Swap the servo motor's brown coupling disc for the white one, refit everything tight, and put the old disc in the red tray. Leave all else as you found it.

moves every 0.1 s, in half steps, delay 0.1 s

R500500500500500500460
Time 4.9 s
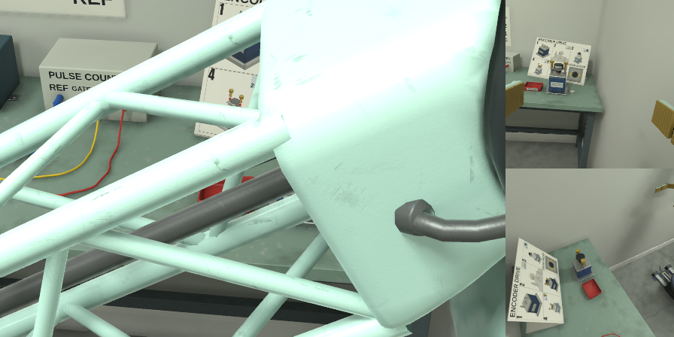C534 R529656388523514596597500477176e530527306

R496500513496500497460
R490500537489498494460
R480500566479496490500
R473502585474496487460
R470500592470494487460
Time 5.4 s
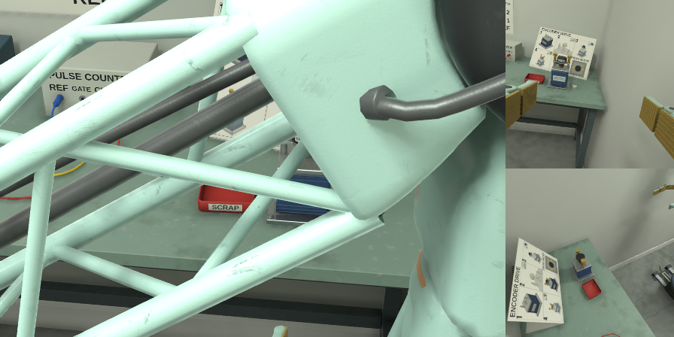C534 R526656398522522595598492480142e527522315

R472500593468494488460
R470500592468492488460
R469500594468492488460
R472500593470490489460
R470500590470488489460
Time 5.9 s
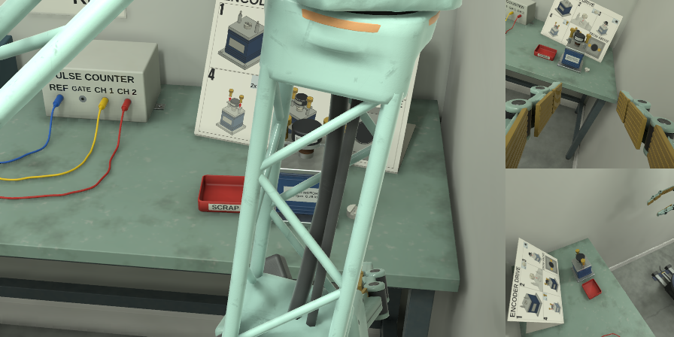C534 R518656423518544588597477492078e506503347

R472502591469488491469
R469500594467488490500
R469500596468486488500
R468502600468486488500
R468502604469484491500
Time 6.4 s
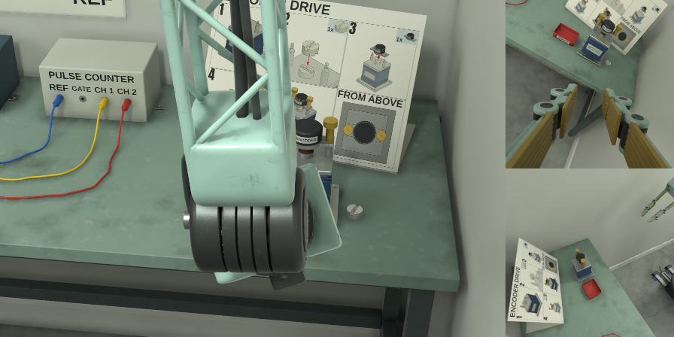C534 R510657448513565575594468512040e480488368

R465502606469482491500
R467502606470482489500
R469504596473482489500
R476502579479484492500
R483502564485488493500
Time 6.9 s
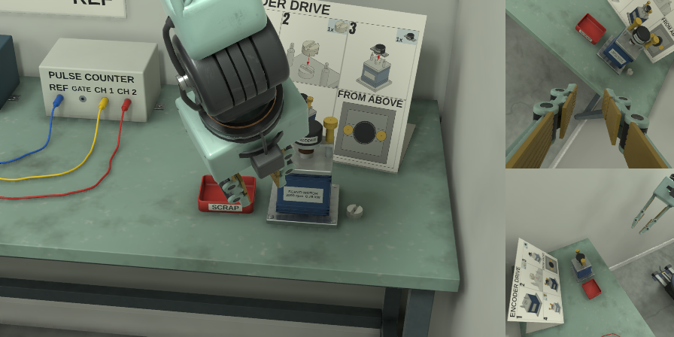C534 R501658475508582556587466537040e459484386

R484502556489490494500
R483502550490490496500
R488502545490492496500
R489502539492492497500
R487502538492492497500
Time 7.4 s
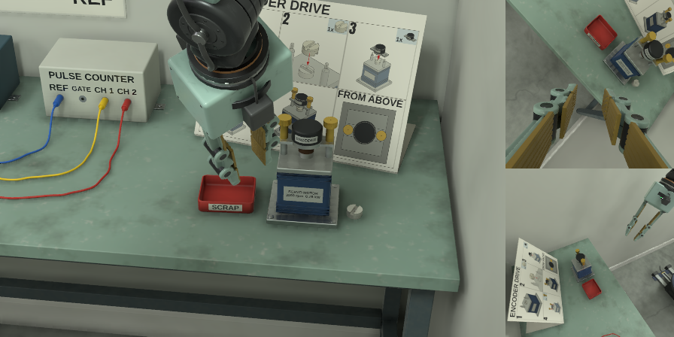C534 R497659489507588547581468549040e453487395

R489500539492492497500
R489500541492492497500
R489504543492492497500
R486504544490490496500
R483504552489488496500
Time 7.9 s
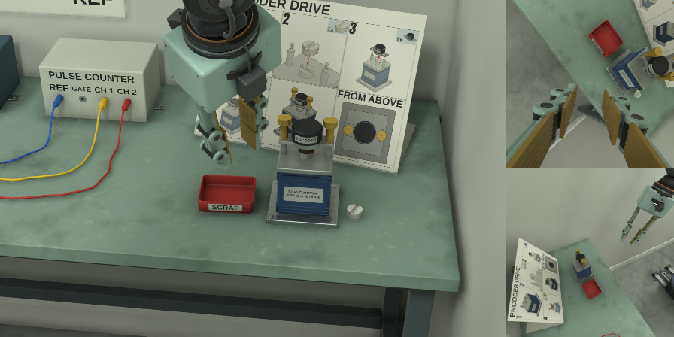C534 R494660500505591540576470557040e450490402

R481504560489488496500
R480506568487486496500
R475512585483482493500
R470514600481478493500
R467516606481478495500
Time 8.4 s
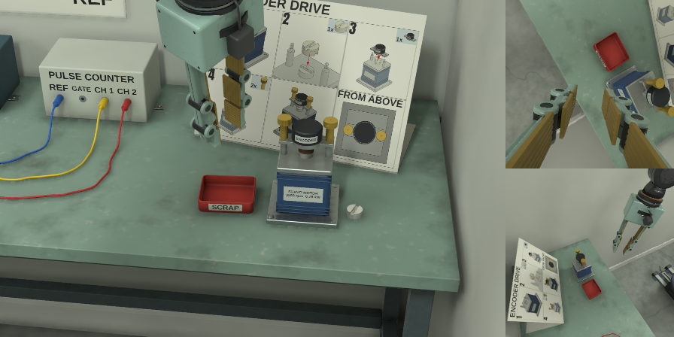C534 R488662519504596527565477572040e445499416

R470516604483478495500
R467518606482476497500
R466520604484476497500
R471520594488478500500
R475518585490480500500
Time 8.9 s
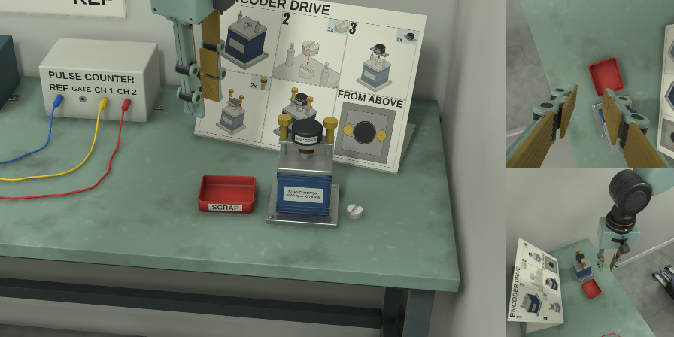C534 R479666549503600506546493588040e439531443

R477518575491482503500
R478522565493484503500
R487514542497490504500
R495506519
R499502504
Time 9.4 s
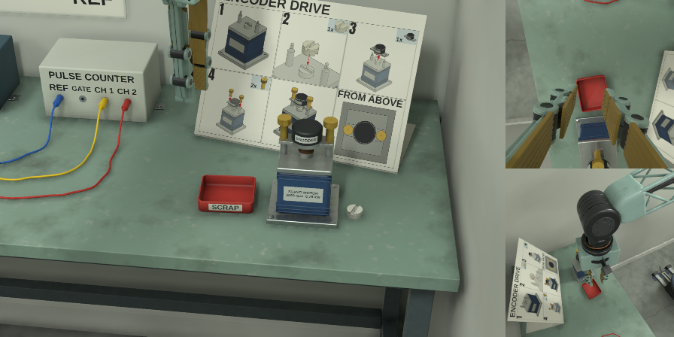C534 R474670562500600498536502593040e438554455

hold
hold
B500496500
B500485500
B500470501
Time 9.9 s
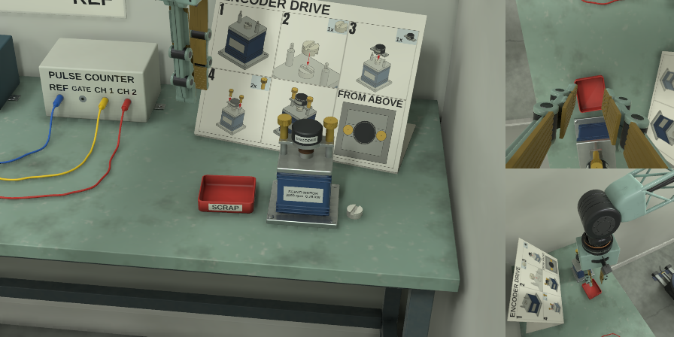C534 R476669562500600500536500593040e440553454

B501457502
B501449502
B500445502
B500446502
B501451501
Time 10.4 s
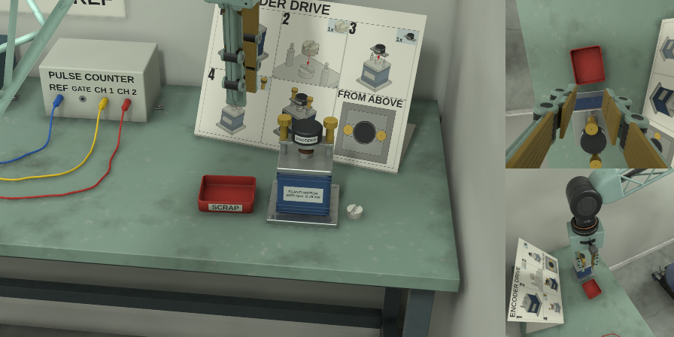C534 R498669560500600500536500593040e460553452

B501461501
B500475501
hold
hold
hold
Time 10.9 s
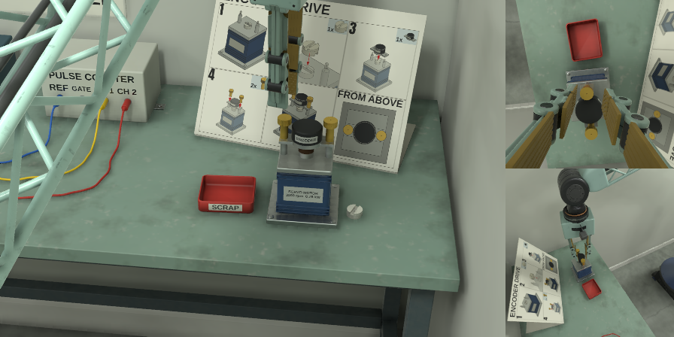C534 R512670558499600500535500594040e478554450

hold
hold
hold
R505524495
R510548490
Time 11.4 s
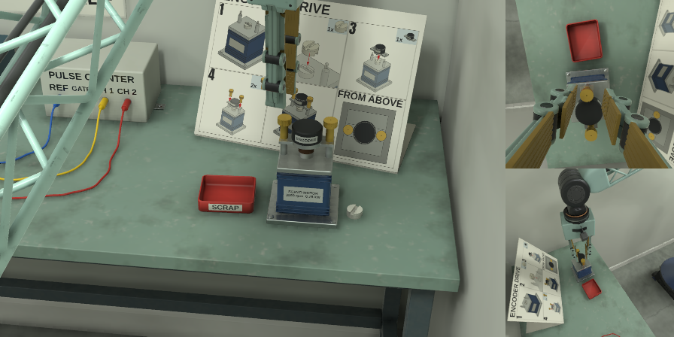C534 R512670558500600500535500594040e477553450

R510556492
R505540497
R502520498
hold
hold
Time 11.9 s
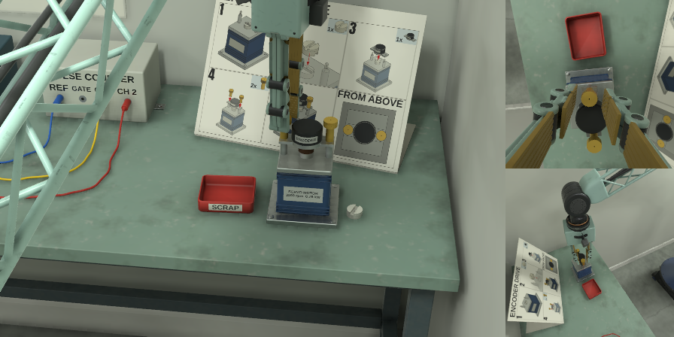C534 R514680557500600500535500594040e478557451

hold
R500500500500496500460
R500500500500488500500
R500500500500462500500
R500500500500436500500
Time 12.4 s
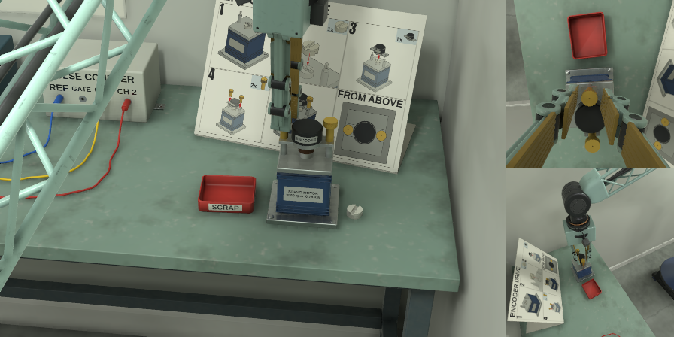C534 R514680557500600500528500596030e478557451

R500500500500424500500
R500500500500420500500
R500500500500420500500
R500500500500420500500
R500500500500420500500
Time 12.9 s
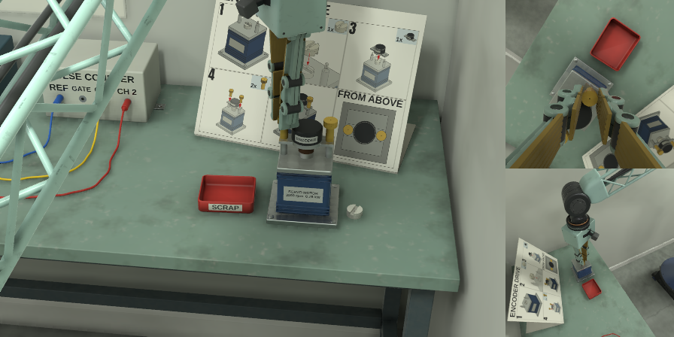C534 R514680557500600500451500587022e478557451

R500500500500420500500
R500500500500420500500
R500500500500422500500
R500500500500422500500
R500500500500420500500
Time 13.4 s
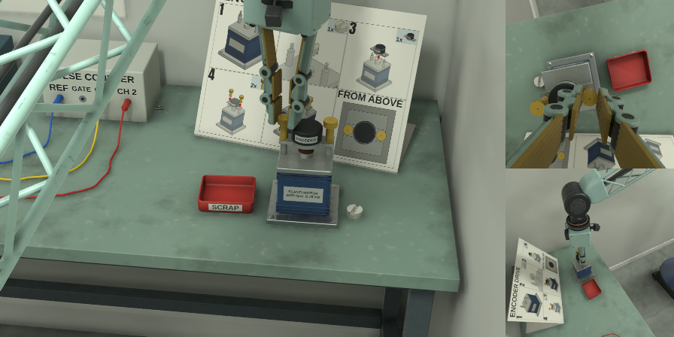C534 R514680557500600500407500538022e478557451

R500500500500420500500
R500500500500420500500
R500500500500420500500
R500500500500422500500
R500500500500422500500
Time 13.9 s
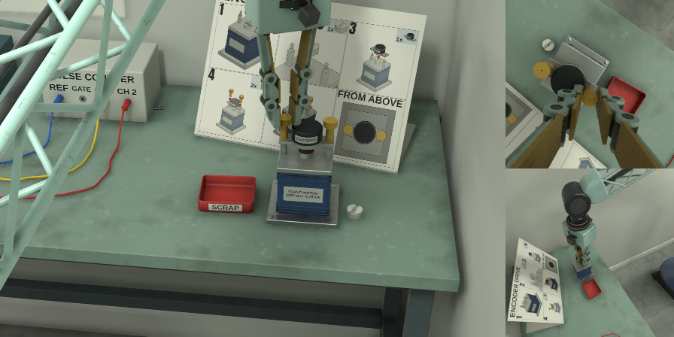C534 R514680557500600500407500464022e478557451

R500500500500420500500
R500500500500420500500
R500500500500420500500
R500500500500420500500
R500500500500420500500
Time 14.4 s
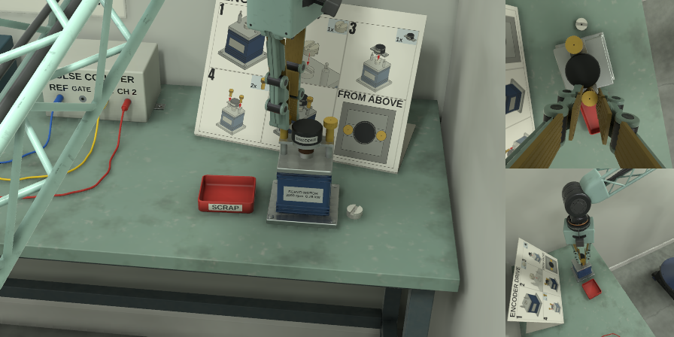C534 R514680557500600500456500410022e478557451

R500500500500420500500
R500500500500422500500
R500500500500422500500
R500500500500420500500
R500500500500420500500
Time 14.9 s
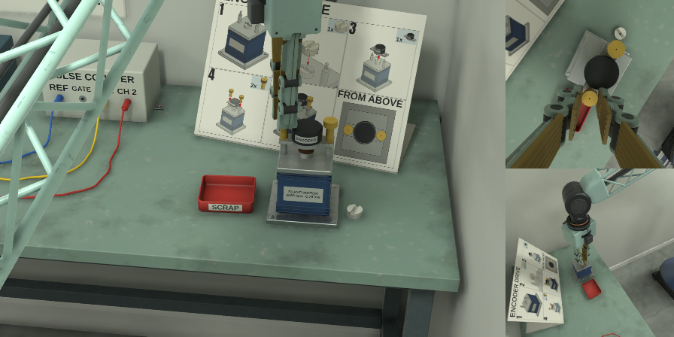C534 R514680557500600500529500404022e478556451

R500500500500420500500
R500500500500420500500
R500500500500426500500
R500500500500454500500
hold
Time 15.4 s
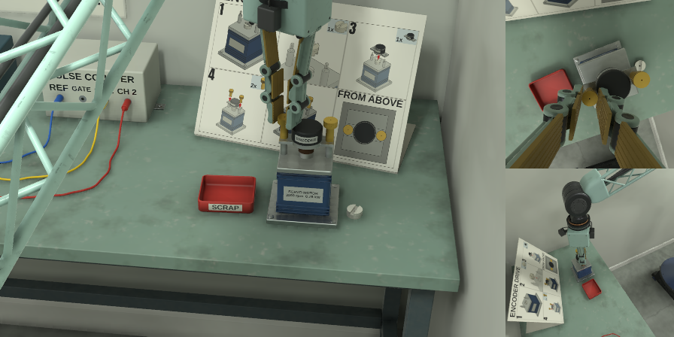C534 R514680557500600500584500446022e478556451

hold
hold
R500500500500504500510
R500500500500512500500
R500500500500538500500
R500500500500566500500
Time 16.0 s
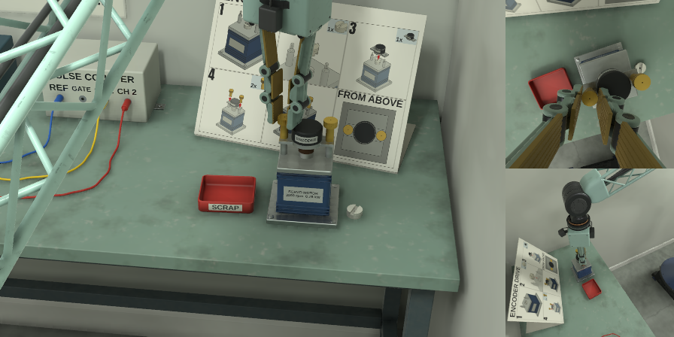C534 R514680557500600500583500445029e478556451

R500500500500580500500
R500500500500582500500
R500500500500580500500
R500500500500580500500
R500500500500582500500
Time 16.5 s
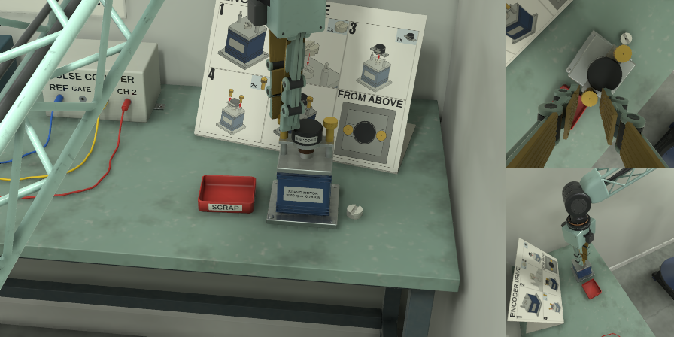C534 R514680557500600500521500402033e478556451

R500500500500582500500
R500500500500580500500
R500500500500580500500
R500500502500582500500
R500500502500582500500
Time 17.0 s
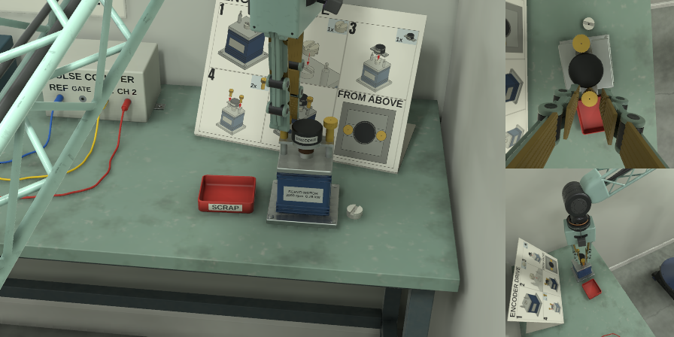C534 R514680557500600500454500411033e478556451

R500500500500580500500
R500500498500580500500
R500500500500580500500
R500500500500582500500
R500500500500582500500
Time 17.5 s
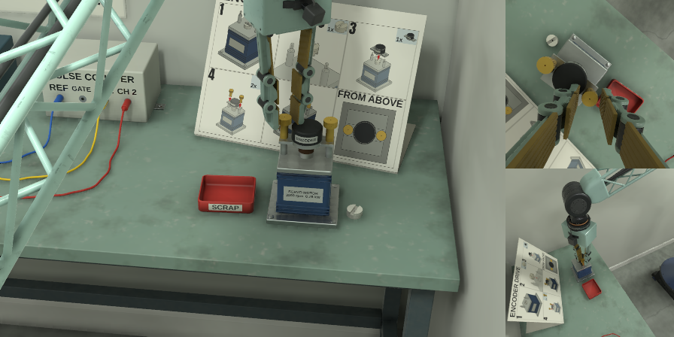C534 R514680557500600500405500468033e478557451

R500500500500580500500
R500500500500580500500
R500502500500582500500
R500500500500582500500
R500500500500580500500
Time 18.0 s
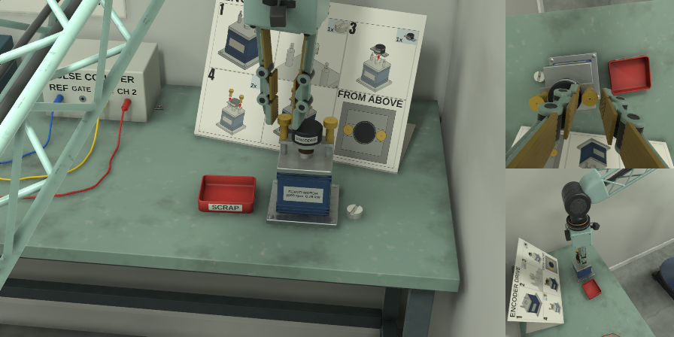C534 R514680557500600500409500542033e478557451

R500500500500580500500
R500500500502580500500
R500502500502582500500
R500500500500582500500
R500498500500580500500
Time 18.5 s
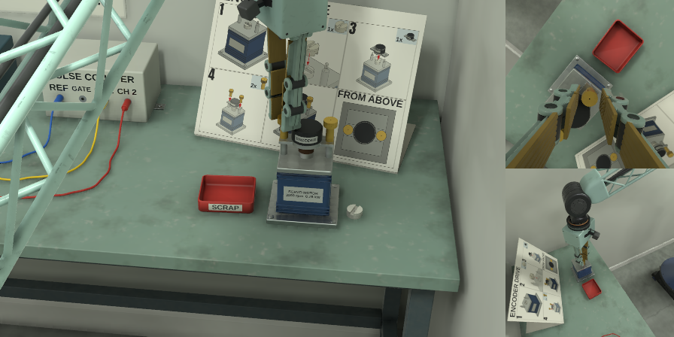C534 R514680557500600500464500593033e478556451

R500500500500580500500
R500498500500580500500
R500500502500580500500
R498500500500582500500
R500500500500582500500
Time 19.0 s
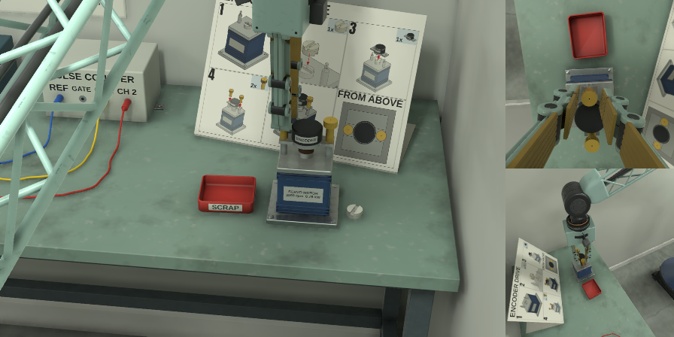C534 R514680557500600500538500592033e478557451

R500502500500580500500
R500502500500580500500
R500500500500580500500
R500500500500580500500
R500500498500582500500
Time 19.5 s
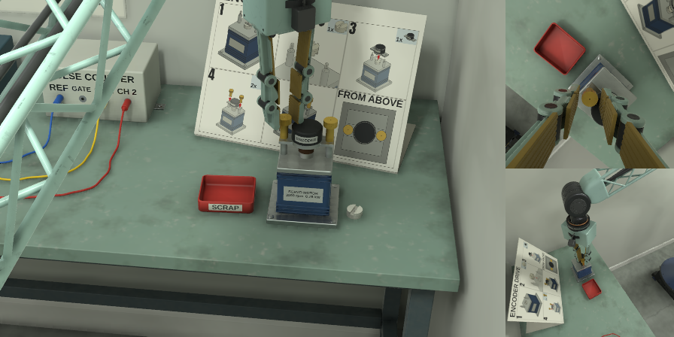C534 R514680557500600500592500540033e478557451

R500500498502576500500
R500500500500546500500
R500500502500516500500
hold
hold
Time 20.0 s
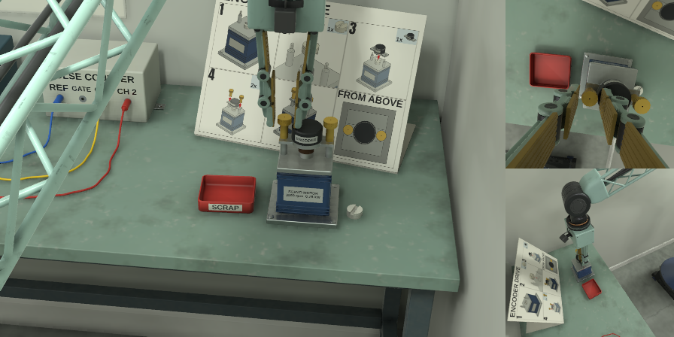C534 R514680557500600500599500489033e478557451

R500500500500496500467
R500500500500488500500
R500500500500460500500
R500500500500434500500
R500500500500422500500
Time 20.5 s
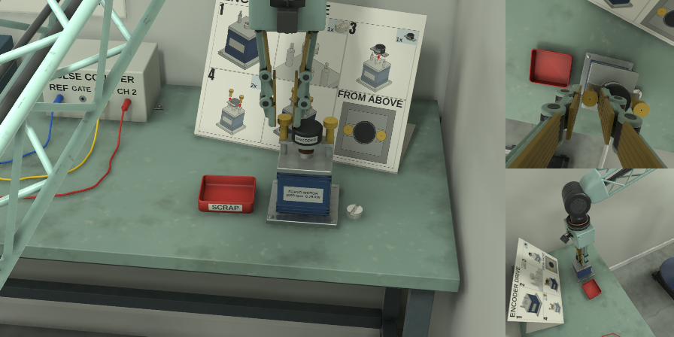C534 R514680557500600500600500503023e478557451

R500500500500418500500
R500500500500418500500
R500500500500418500500
R500500500500418500500
R500500500500418500500
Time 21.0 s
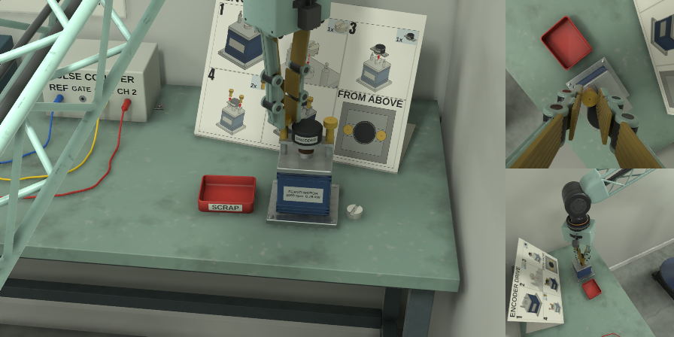C534 R514680557500600500571500571022e478557451

R500500500500420500500
R500500500500420500500
R500500500500418500500
R500500500500418500500
R500500500500418500500
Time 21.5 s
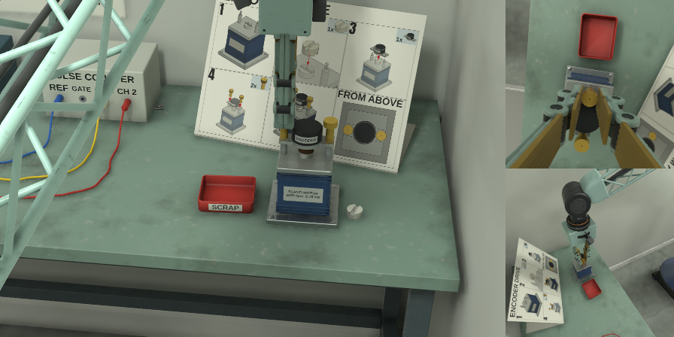C534 R513680557500600500502500600022e478557451

R500500500500420500500
R500500500500420500500
R500500500500420500500
R500500500500418500500
R500500500500418500500
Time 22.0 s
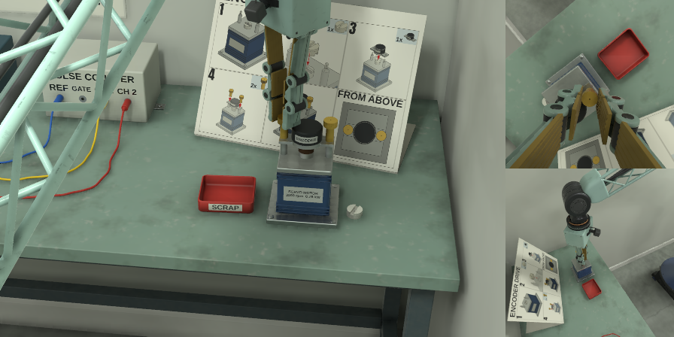C534 R514680557500600500432500573022e478557451

R500500500500418500500
R500500500500420500500
R500500500500420500500
R500500500500420500500
R500500500500418500500
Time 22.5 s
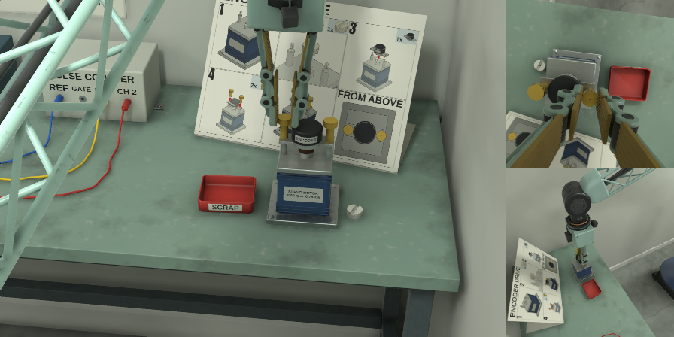C534 R514680557500600500400500506022e478557451

R500500500500418500500
R500500500500418500500
R500500500500418500500
R500500500500420500500
R498500500500420500500
